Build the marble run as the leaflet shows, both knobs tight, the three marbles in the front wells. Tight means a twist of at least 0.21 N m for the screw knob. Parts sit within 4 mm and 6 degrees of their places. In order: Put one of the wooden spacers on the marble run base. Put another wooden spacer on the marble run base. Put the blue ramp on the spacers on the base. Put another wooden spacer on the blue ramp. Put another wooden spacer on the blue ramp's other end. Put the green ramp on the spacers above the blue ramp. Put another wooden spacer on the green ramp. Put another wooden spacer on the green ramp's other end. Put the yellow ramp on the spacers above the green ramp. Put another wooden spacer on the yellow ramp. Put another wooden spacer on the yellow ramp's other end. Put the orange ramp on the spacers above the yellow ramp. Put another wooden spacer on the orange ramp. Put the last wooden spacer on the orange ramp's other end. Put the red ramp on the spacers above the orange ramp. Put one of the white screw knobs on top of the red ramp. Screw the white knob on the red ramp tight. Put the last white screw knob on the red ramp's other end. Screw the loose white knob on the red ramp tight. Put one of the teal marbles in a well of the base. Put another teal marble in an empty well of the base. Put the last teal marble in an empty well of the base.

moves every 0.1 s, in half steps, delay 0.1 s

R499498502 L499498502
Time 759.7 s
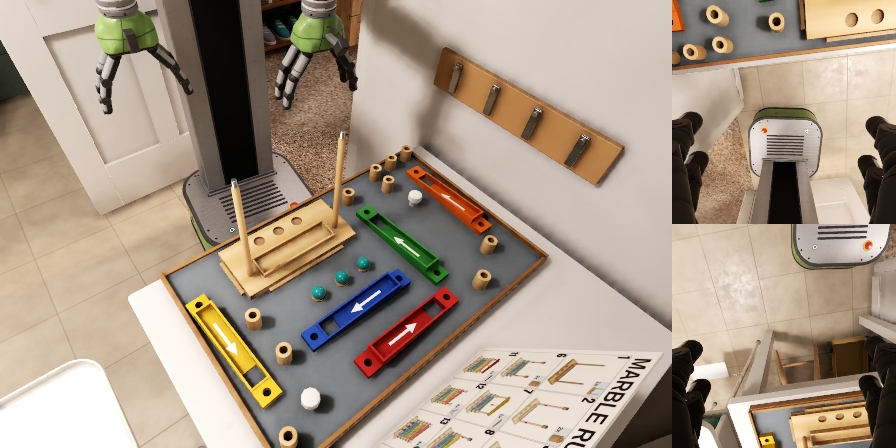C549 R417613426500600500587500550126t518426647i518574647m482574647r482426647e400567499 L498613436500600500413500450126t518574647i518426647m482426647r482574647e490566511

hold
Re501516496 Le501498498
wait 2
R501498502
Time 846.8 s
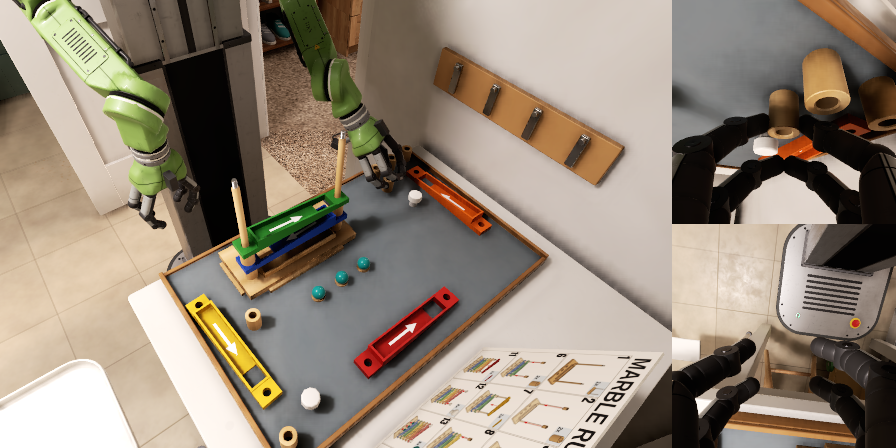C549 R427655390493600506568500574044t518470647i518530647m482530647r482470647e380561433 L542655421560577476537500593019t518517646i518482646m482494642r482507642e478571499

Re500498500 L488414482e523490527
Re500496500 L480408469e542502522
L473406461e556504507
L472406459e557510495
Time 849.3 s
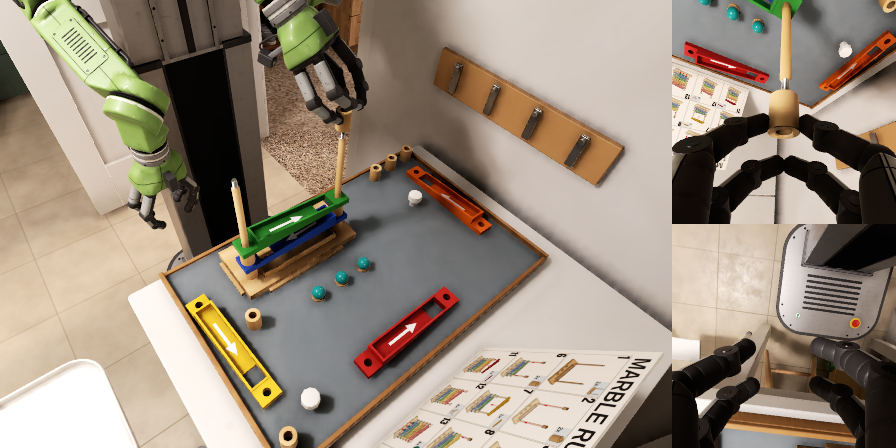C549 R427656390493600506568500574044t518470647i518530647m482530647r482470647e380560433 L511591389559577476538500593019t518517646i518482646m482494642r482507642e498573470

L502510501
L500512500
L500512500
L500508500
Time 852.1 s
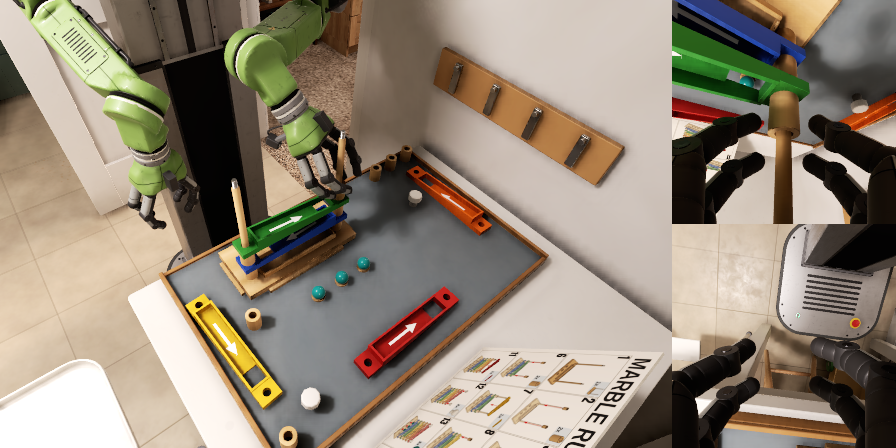C549 R427655390493600506568500574044t518470647i518530647m482530647r482470647e380560433 L512630389559577477537499593037t518527647i518474647m482475646r482525646e500579476

Lr500501500
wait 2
L481490509
L461480520500498500500t500501500i500499500m500499500r500501500
L452482538500492500500
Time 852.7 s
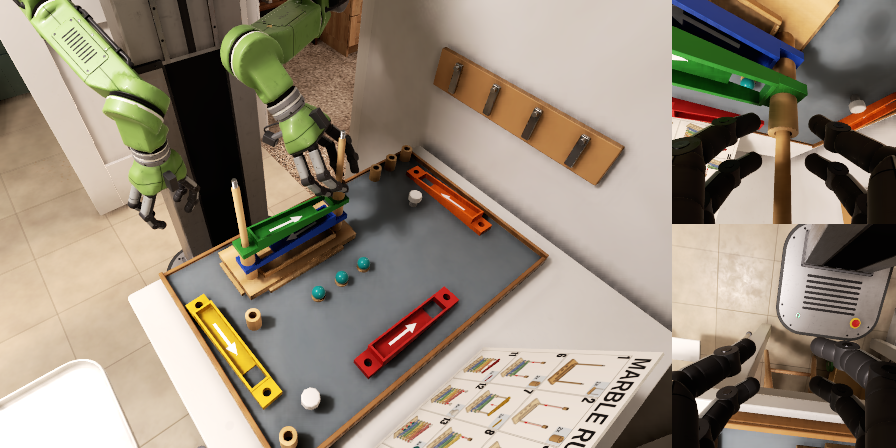C549 R427656390493600506568500574044t518470647i518530647m482530647r482470647e380560433 L509629390559577477537499593038t518527647i518473647m482473647r482527646e500578476

L458492555500484500500r500501500
L484508564500476500500m500499500
L513524566500468500500
L535528560500462500500
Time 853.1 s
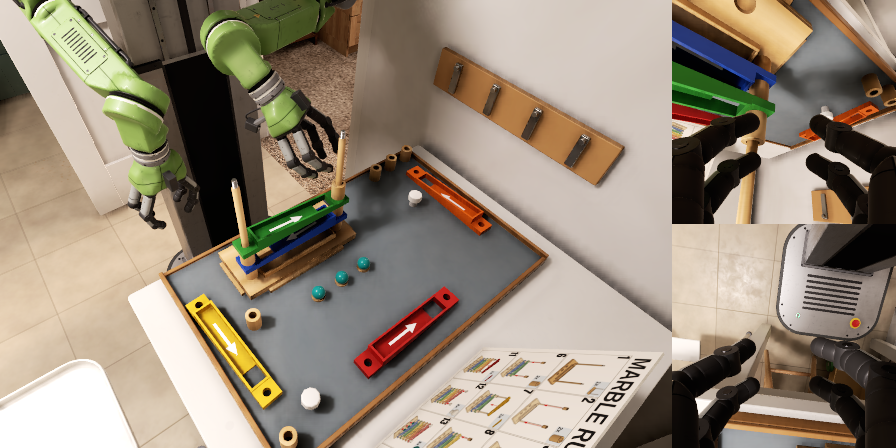C549 R427656390493600506568500574044t518470647i518530647m482530647r482470647e380561433 L503629402562577485525500597040t518528647i518472647m482472647r482527646e504576476

L548524551500462500500
L557526549501462498500
L562530553501462498500
L564534560500464500500
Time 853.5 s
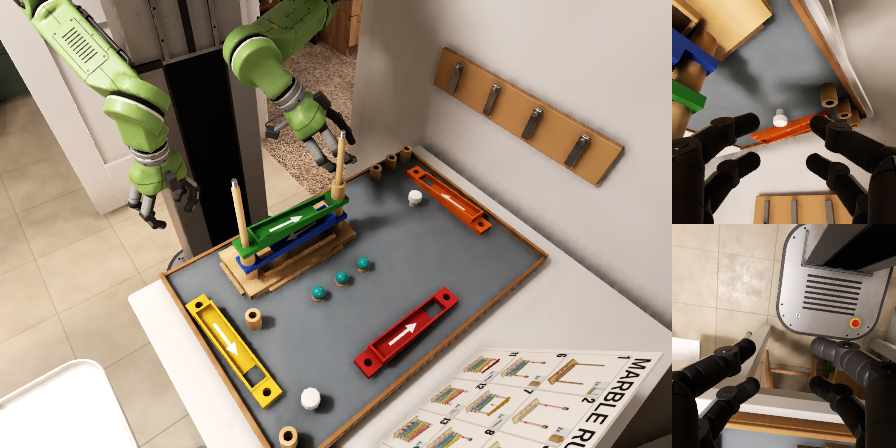C549 R427655390493600506568500574044t518470647i518530647m482530647r482470647e380560433 L514634414564577503496500600040t518528647i518472647m482472647r482528646e505575481

L565538564500468500500
L560542558500472500500
L554542551500478500500
L543540533501488498500
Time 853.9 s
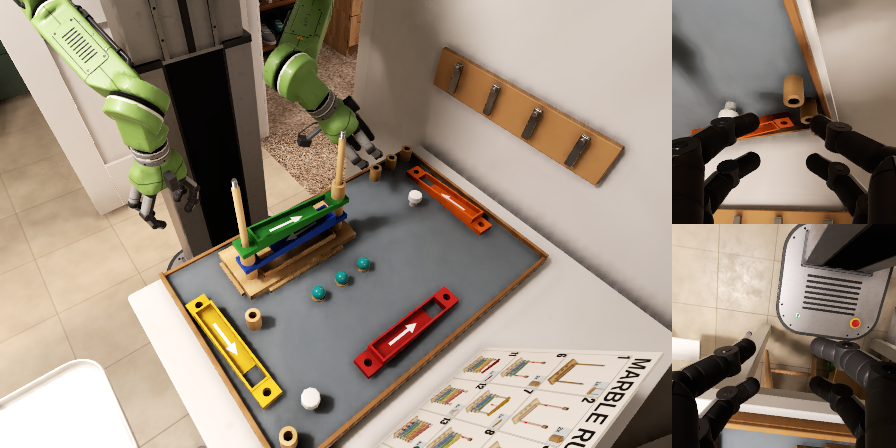C549 R427655390493600506568500574044t518470647i518530647m482530647r482470647e380560433 L527643428561577518473500596040t518528647i518472647m482472647r482528646e500574489

L531536517501496498500
L515522506
L504506499498500499500
hold
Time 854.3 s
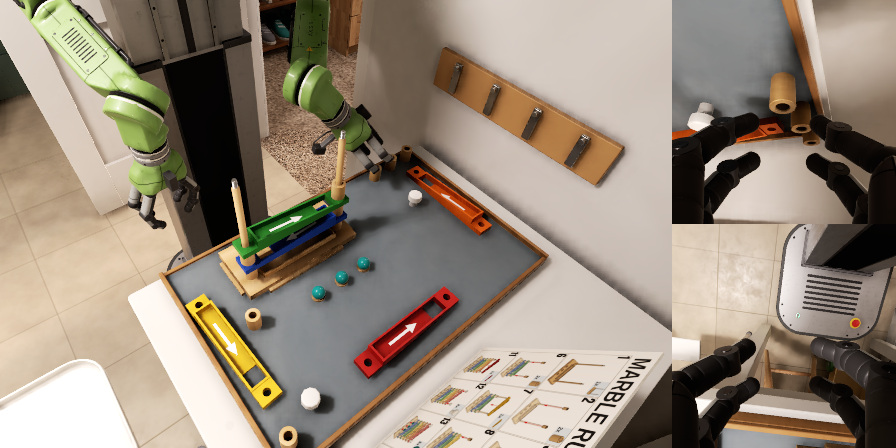C549 R427655390493600506568500574044t518470647i518530647m482530647r482470647e380560433 L532649431561577520469500595040t518528647i518472647m482472647r482528646e495575491

hold
L510514503
L519530505
L517536505
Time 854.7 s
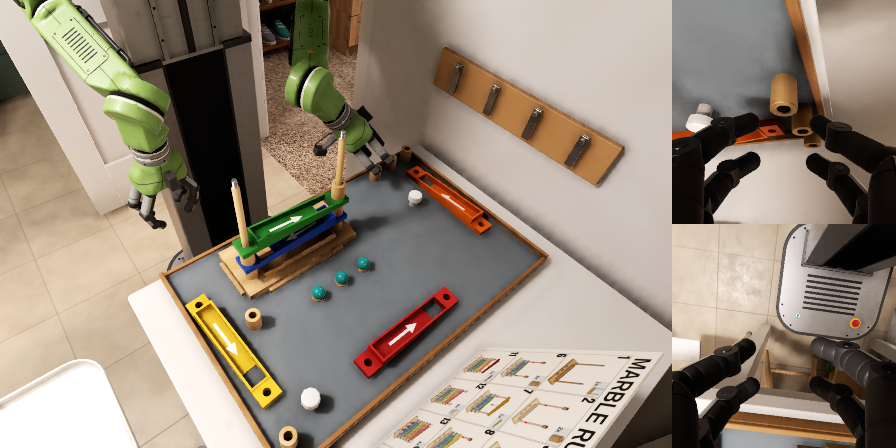C549 R427655390493600506568500574044t518470647i518530647m482530647r482470647e380560433 L534651432561577520469500595040t518528647i518472647m482472647r482528646e494575491

L508534500
L502520499
L500506500
hold
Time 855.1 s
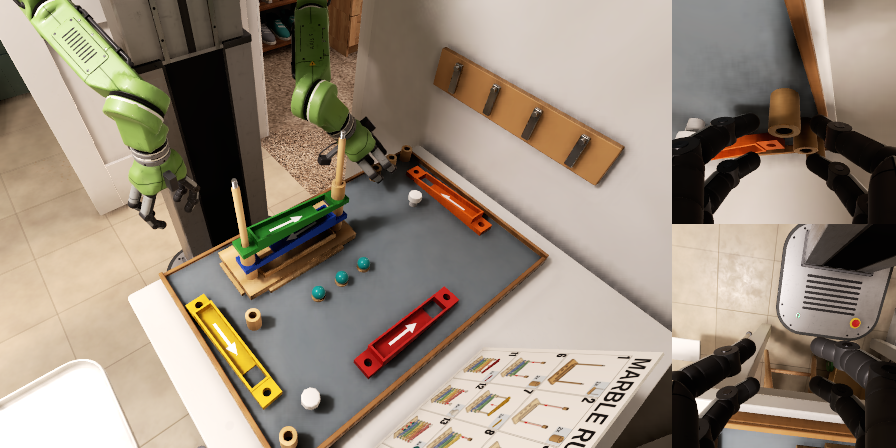C549 R427655390493600506568500574044t518470647i518530647m482530647r482470647e380560433 L536657432561576520469500595040t518528647i518472647m482472647r482528646e493577489

L500500500t500497500i500503500m500503500r500498500
Lt500492500i500509500m500508500r500492500
Lt500488500i500512500m500512500r500489500
Lt500492500i500508500m500508500r500492500
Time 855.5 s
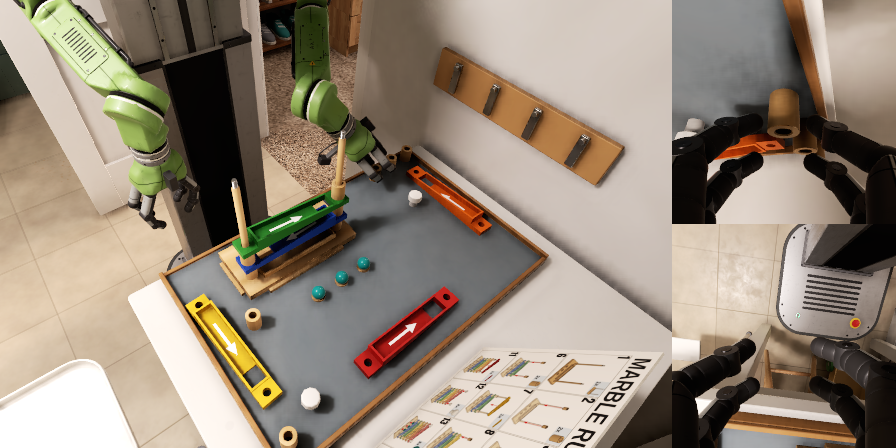C549 R427655390493600506568500574044t518470647i518530647m482530647r482470647e380560433 L536657432561576520469500595030t518523647i518477647m482476647r482524646e493577489

Lt500496499i500506498m500506498r500494499
Lt500494497i500512495m500510496r500491496
Lt500489495i500517493m500514494r500486494
hold
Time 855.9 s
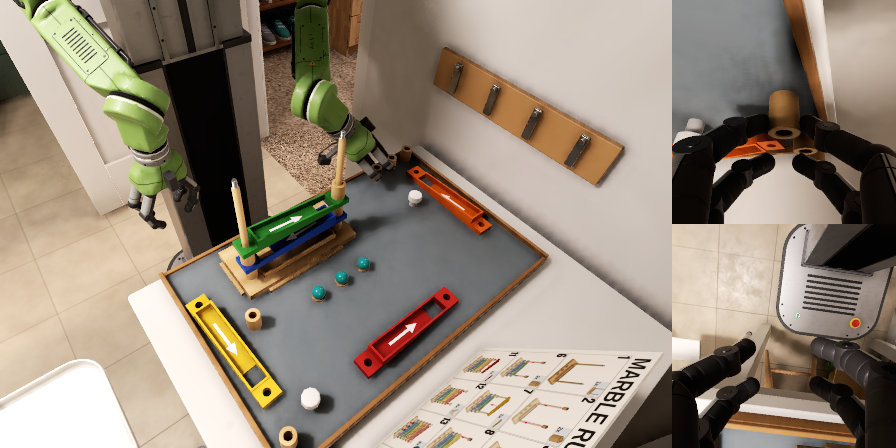C549 R427655390493600506568500574044t518470647i518530647m482530647r482470647e380560433 L536657432561577520469500595020t518518646i518482646m482487644r482513644e493577489

Lt500488496i500516494m500508497r500492497
Li500517494m500504499r500496499
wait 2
L500474500
L495450496500504500500
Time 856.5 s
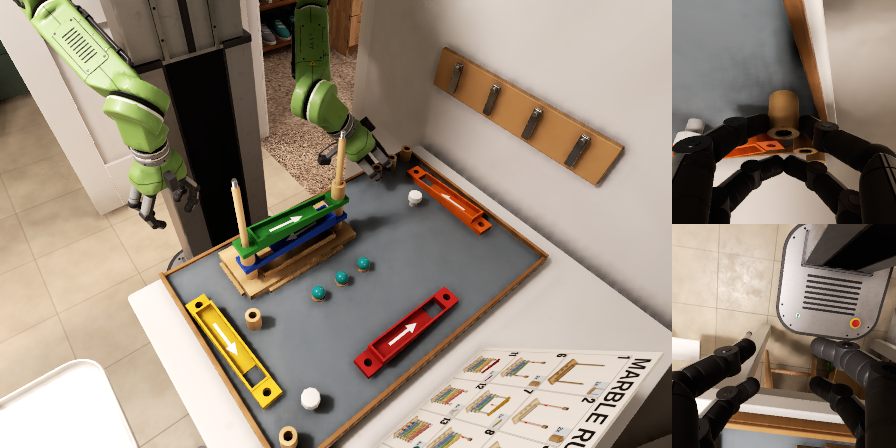C549 R427655390493600506568500574044t518470647i518530647m482530647r482470647e380560433 L536657432561577520469500595019t518517646i518482646m482494642r482507642e493577489

L475446487500514500500
L451456474500524500500
L437470464500532500500
L431482458502536501500
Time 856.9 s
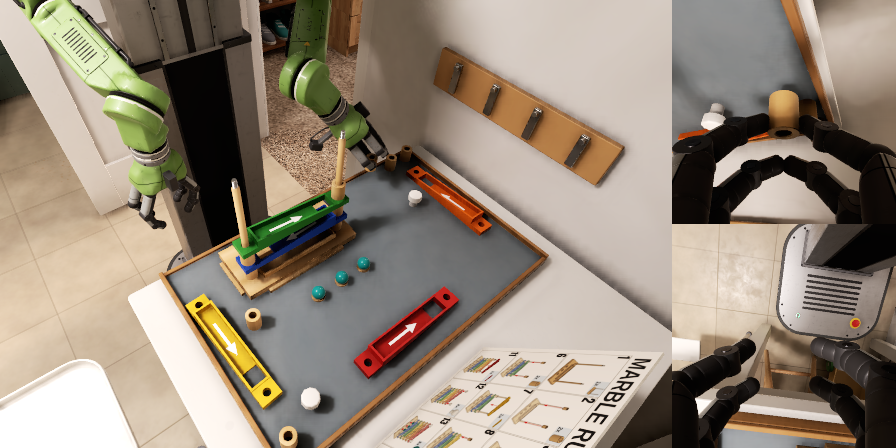C549 R427655390493600506568500574044t518470647i518530647m482530647r482470647e380561433 L530647429563577513479501598019t518517646i518482646m482494642r482507642e498574493

L430482453502538501500
L432476448500538500500
L434464440499538502500
L437454435499538502500
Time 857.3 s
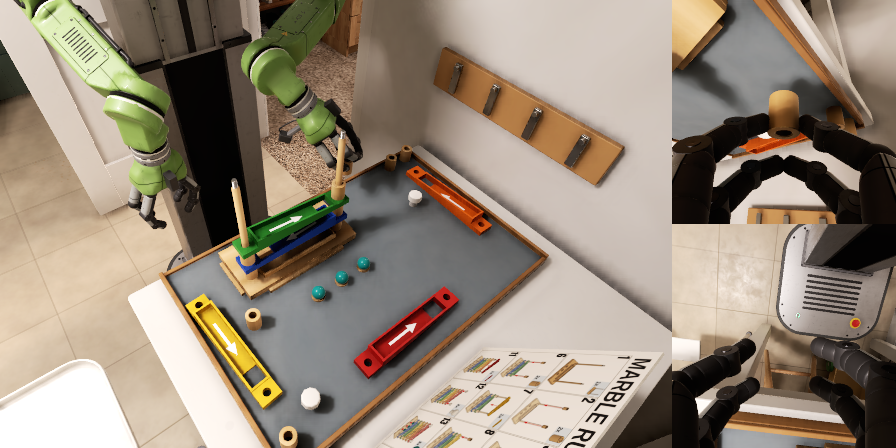C549 R427655390493600506568500574044t518470647i518530647m482530647r482470647e380560433 L515642419564576496506500600019t518517646i518482646m482494642r482507642e508574488

L442446432500538500500
L447440431500538500500
L452438433500538500500e491508475
L456438436500538500500e488510478
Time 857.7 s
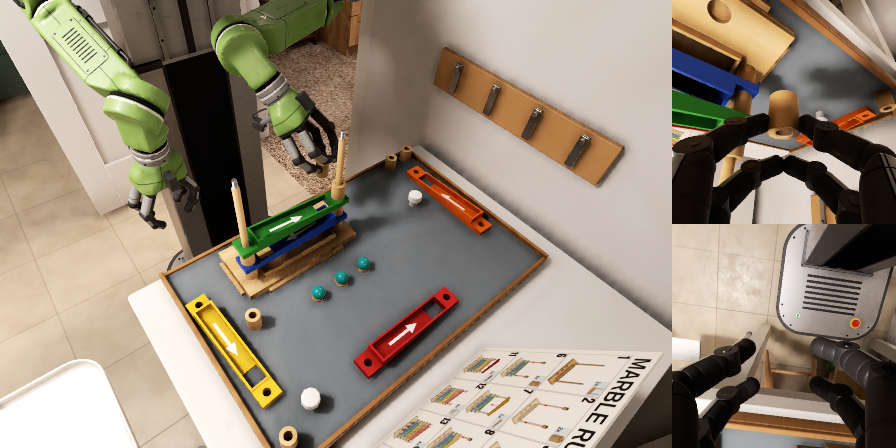C549 R427655390493600506568500574044t518470647i518530647m482530647r482470647e380560433 L503630404560577478534500594019t518517646i518482646m482494642r482507642e509575481

L460436437500538500500
L460436437500538500500
L460436437500538500500
L461436439500538500500
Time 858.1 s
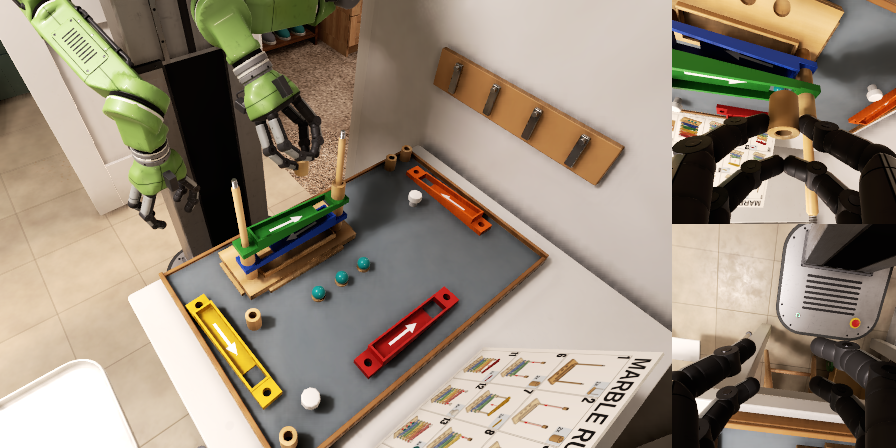C549 R427655390493600506568500574044t518470647i518530647m482530647r482470647e380561433 L493617389551577462560500580019t518517646i518482646m482494642r482507642e505576475

L461436437500538500500
L460438437498538499500
L461436437498538501500
L461436439499540502500
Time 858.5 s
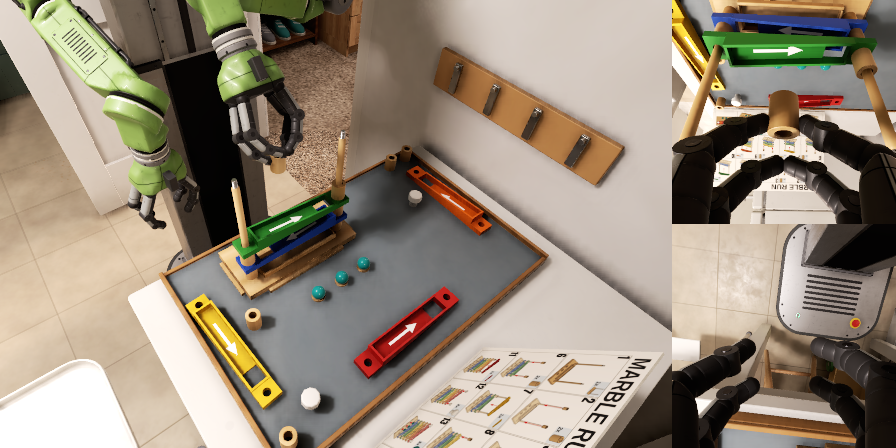C549 R427655390493600506568500574044t518470647i518530647m482530647r482470647e380561433 L484603375539577449580500560019t518517646i518482646m482494642r482507642e500576469

L461440439500538500500
L462448442500534500500
L466472449498522499500
L473498461498512499500
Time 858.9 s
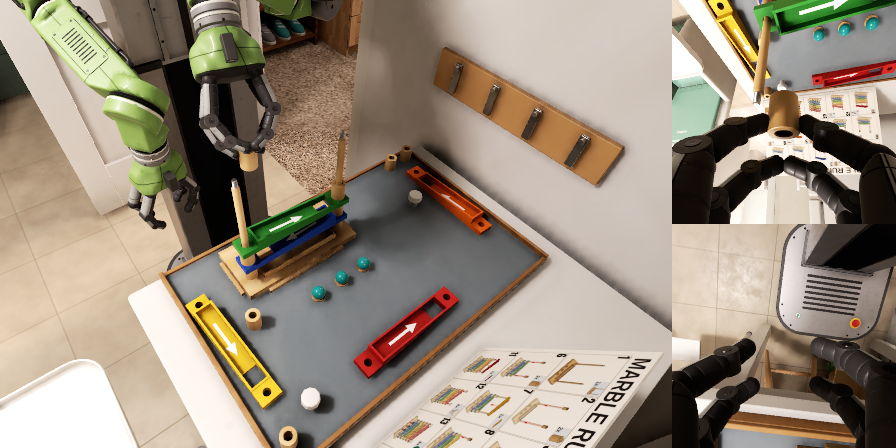C549 R427655390493600506568500574044t518470647i518530647m482530647r482470647e380561433 L475590362523577440593500536019t518517646i518482646m482494642r482507642e494576460

L485506479
hold
hold
hold
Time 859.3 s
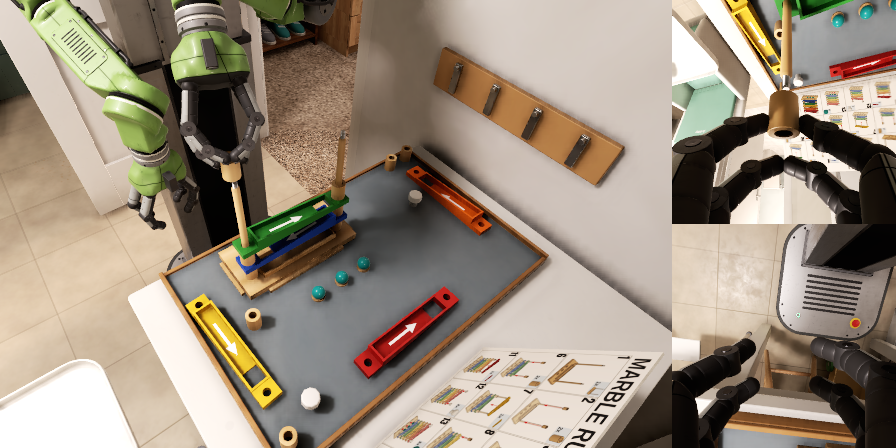C549 R427656390493600506568500574044t518470647i518530647m482530647r482470647e380561433 L471590356520576439595500531019t518517646i518482646m482494642r482507642e492576455

hold
hold
L501500502
hold
hold
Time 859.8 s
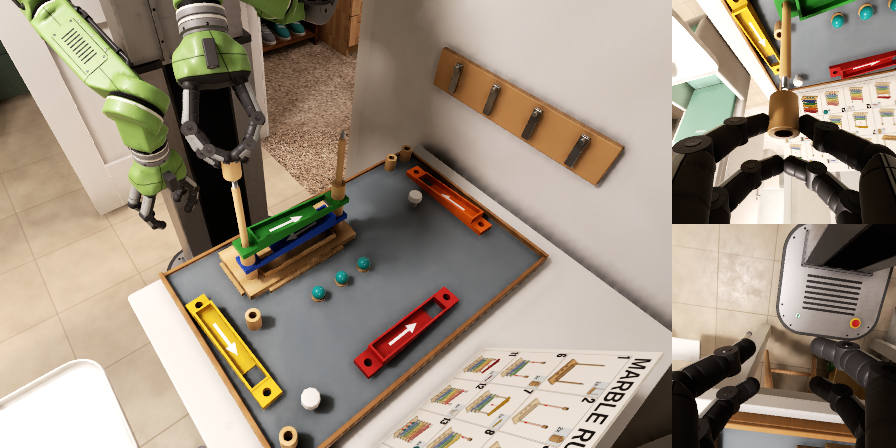C549 R427656390493600506568500574044t518470647i518530647m482530647r482470647e380561433 L471590357520576439595500531019t518517646i518482646m482494642r482507642e492576456

hold
L502502501502502501500
L502506501504502501500
L502508501504500499500
L502510501
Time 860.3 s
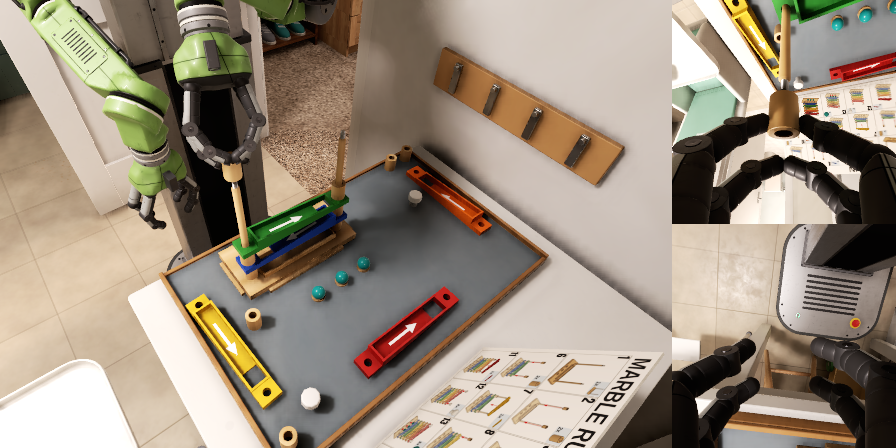C549 R427656390493600506568500574044t518470647i518530647m482530647r482470647e380561433 L471591357519578440595500531019t518517646i518482646m482494642r482507642e492576456

L500510500
L500512500
L501510502
L501508502
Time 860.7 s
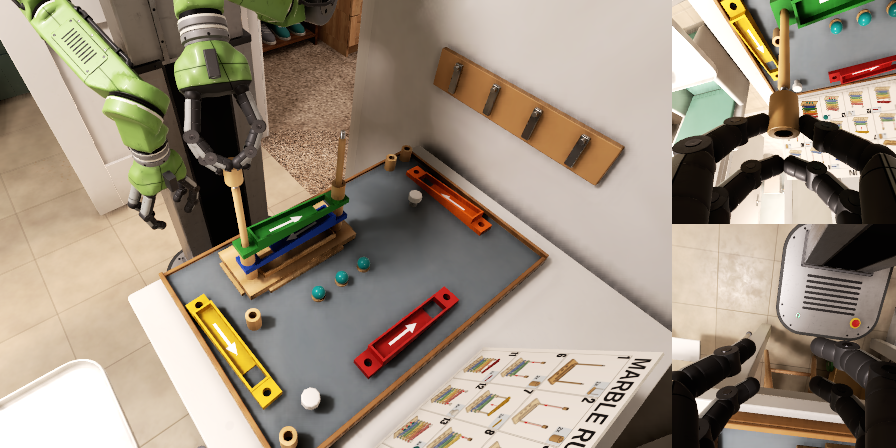C549 R427656390493600506568500574044t518470647i518530647m482530647r482470647e380561433 L471593357520578441595499531019t518517646i518482646m482494642r482507642e492576456

hold
hold
hold
L500518500e506492510
L500538500e508496515
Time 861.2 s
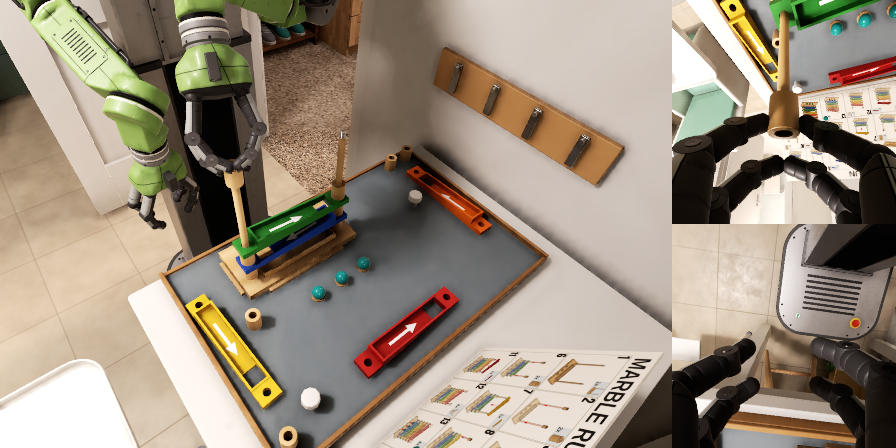C549 R427656390493600506568500574044t518470647i518530647m482530647r482470647e380561433 L471594357520578440595499531019t518517646i518482646m482494642r482507642e492576456

L502558501e510508517
L501572502
L501580502
L500586500
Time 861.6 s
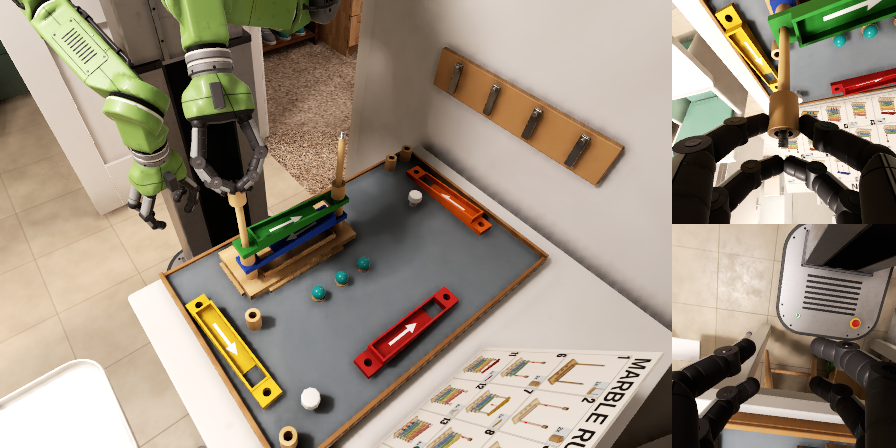C549 R427656390493600506568500574044t518470647i518530647m482530647r482470647e380561433 L471606357520578441595499531019t518517646i518482646m482494642r482507642e494577459

L502586501
L501580502
L499564502
L499544502t500491497i500512496m500503499r500497499
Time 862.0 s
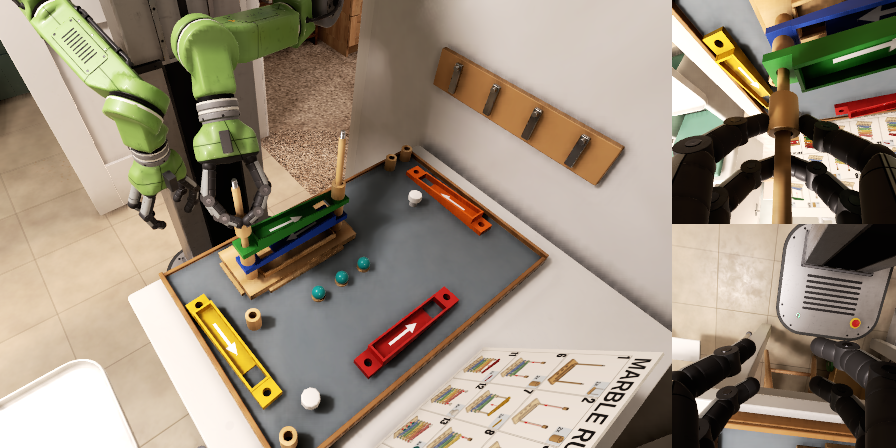C549 R427656390493600506568500574044t518470647i518530647m482530647r482470647e380561433 L471624357520578441595499531019t518517646i518482646m482494642r482507642e495580462

L502522501t500497499i500504499m500501500r500499500
Lt500501500i500499500m500499500r500501500
Lt500501500i500499500m500499500r500501500
Lt500502500i500499500m500498500r500502500
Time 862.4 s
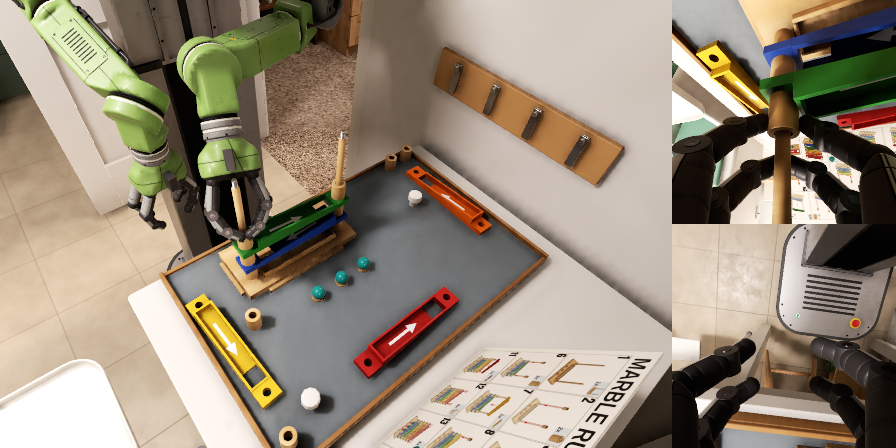C549 R427656390493600506568500574044t518470647i518530647m482530647r482470647e380561433 L471630357520578440595499531022t518519646i518480647m482493643r482508643e495580462

L500500500t500502500i500498500m500497500r500503500
Lt500506500i500494500m500491501r500509501
Lt500507500i500493500m500486503r500514503
Lt500505500i500495500m500486503r500514503
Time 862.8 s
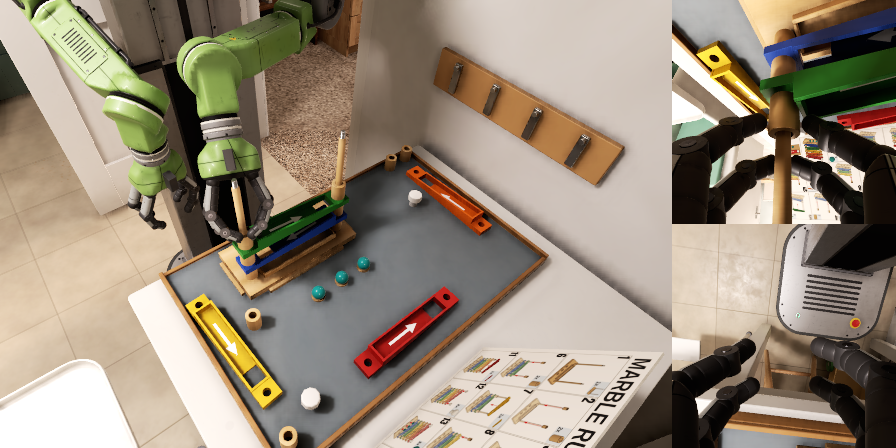C549 R427656390493600506568500574044t518470647i518530647m482530647r482470647e380561433 L471630357520578440595499531030t518523646i518477647m482487643r482513643e495580462

Lm500489503r500510503
Lr500506502
Lm500496501
Lr500502500
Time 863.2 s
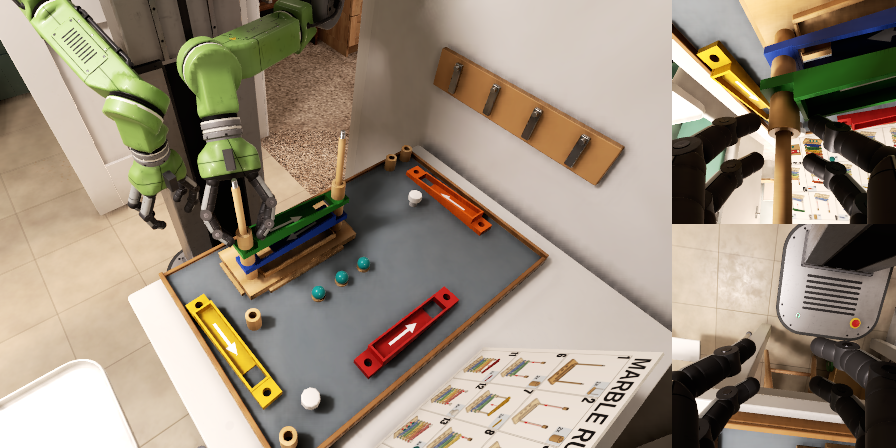C549 R427656390493600506568500574044t518470647i518530647m482530647r482470647e380561433 L471630357520578440595499531037t518527646i518473647m482474647r482526647e495580462

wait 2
Rt500501500i500499500m500499500r500501500 L494488523
L489478547t500503500i500497500m500497500r500503500
L493482569504498501500
Rt500501500 L502490582509496505500t500503500m500497500r500503500
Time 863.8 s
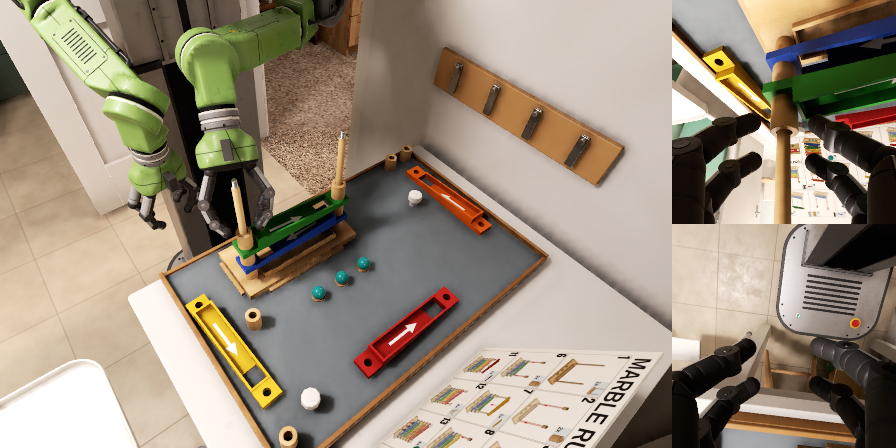C549 R427656390493600506568500574043t518471647i518529647m482529647r482471647e380561433 L470628362520578440595499531038t518527647i518473647m482473647r482527646e497580465

L518508590517492507500
L532526592523488508500
L541536592524488509500
L543538593526488509500
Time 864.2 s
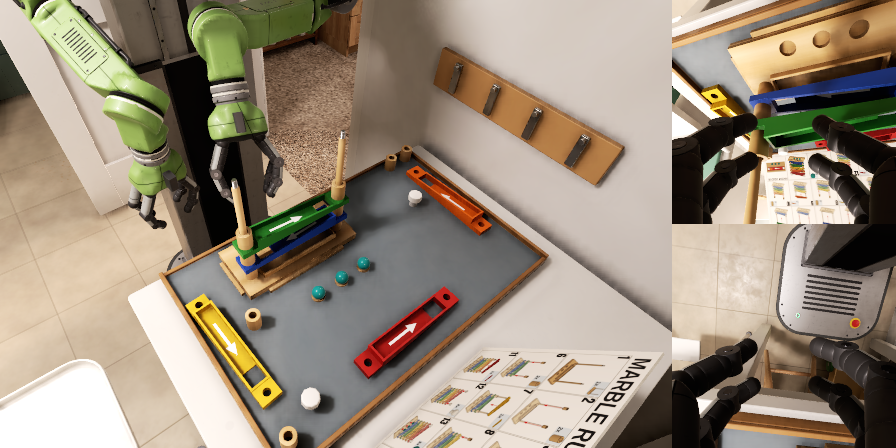C549 R427655390493600506568500574041t518471647i518529647m482529647r482471647e380561433 L472629381519585450593500536043t518530647i518471647m482470647r482530646e505577475

L543538593526486511500
L541536592524486511500
L541536592524488511500
L541536592526488511500
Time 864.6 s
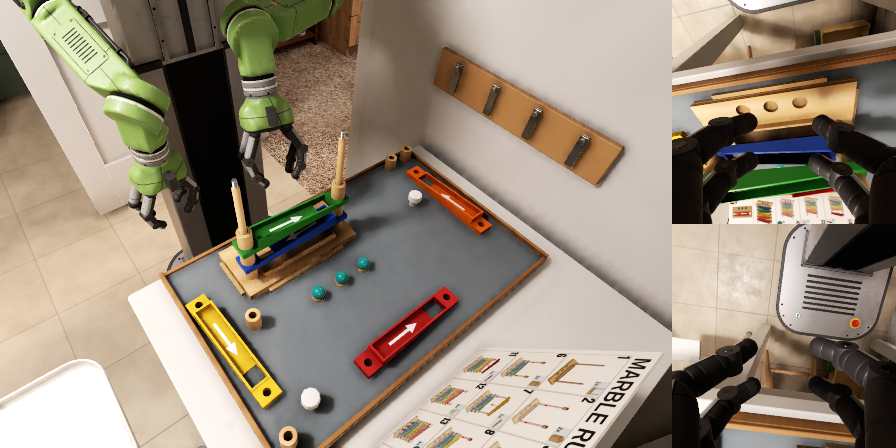C549 R427656390493600506568500574041t518471647i518529647m482529647r482471647e380561433 L481637401516593468590500545044t518530647i518470647m482470647r482530646e511572487

Re500498500 L541536590523488513500e489486568
Re500496500 L543536591523488513500e471492573
Re500496500 L541536590523488513500e445490570
Re500496500 L541536590523488515500e412488563
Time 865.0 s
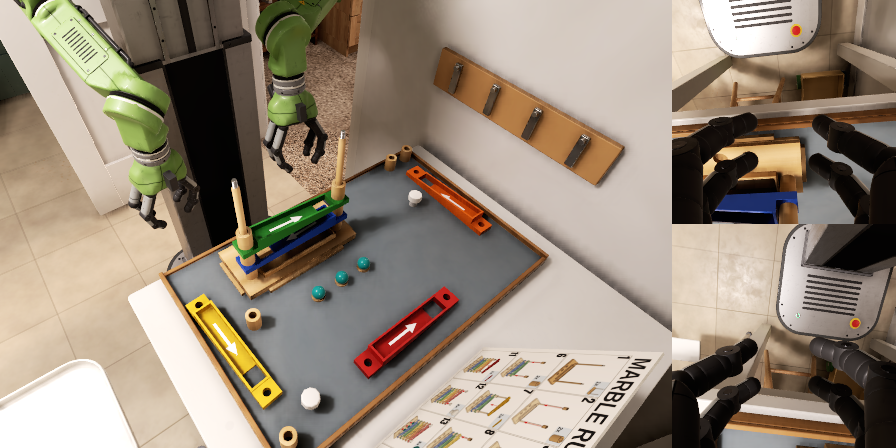C549 R427655390493600506568500574041t518471647i518529647m482529647r482471647e380560433 L490645422508599486585500552044t518530647i518470647m482470647r482530646e508568502

L538534586521488514500e382486542
L535532576518490511500e360488511
L528526564516492511500e364494481
R501498498 L521520550512492508500e386500462
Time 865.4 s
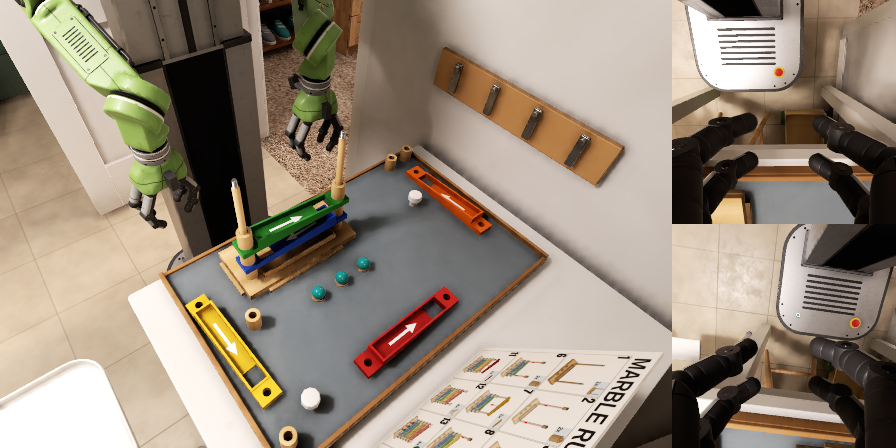C549 R427655390493600506568500574041t518471647i518529647m482529647r482471647e380560433 L498653441498600501581501559044t518530647i518470647m482470647r482530646e484565511

R505482489 L515512529507496504500e434502467
R512462479 Le479504488
R520438466e524520517 Le500500500
R524420457500500500500
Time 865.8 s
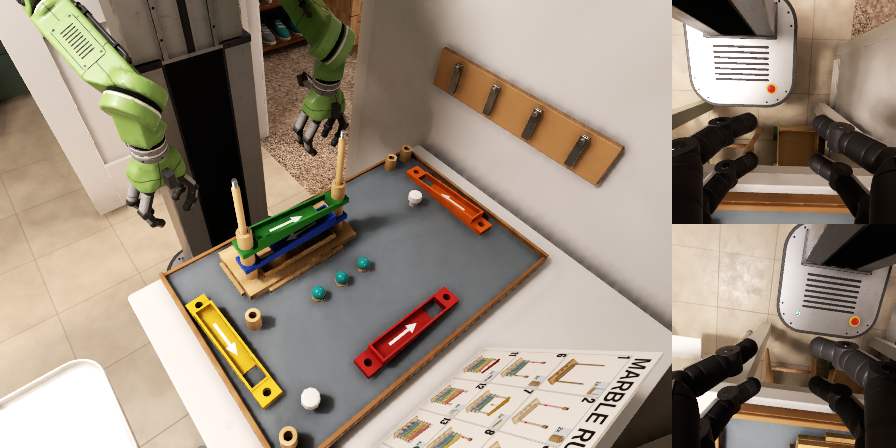C549 R428651388493600506568500574041t518471647i518529647m482529647r482471647e382560434 L500656448494600506579501562044t518530647i518470647m482470647r482530646e467565505

R526410451
R525408449
R528410445500502500500
R530412444
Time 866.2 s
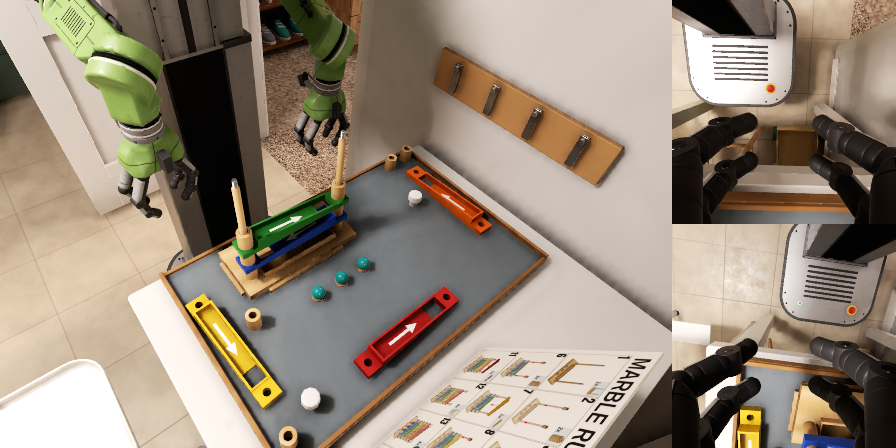C549 R433633378494600506568500574041t518471647i518529647m482529647r482471647e389563434 L501656448494600506579501562044t518530647i518470647m482470647r482530646e468565506

R537414442501502498500
R542416439499504498500 L502500499
R546420438
R549426437498504499500
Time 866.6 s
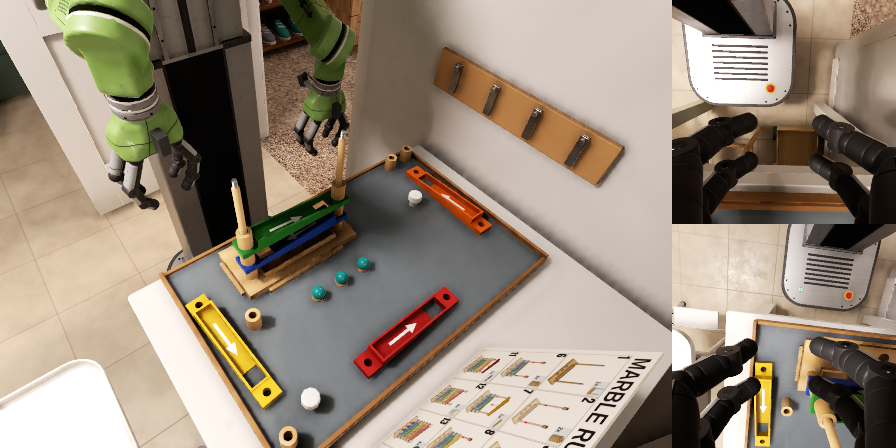C549 R441614366495600505569500572041t518471647i518529647m482529647r482471647e399562424 L501656448494600506579501562044t518530647i518470647m482470647r482530646e468565506

R553444430497506497500
R557466422497506497500
R555504422497504497500
R550544427497502497500
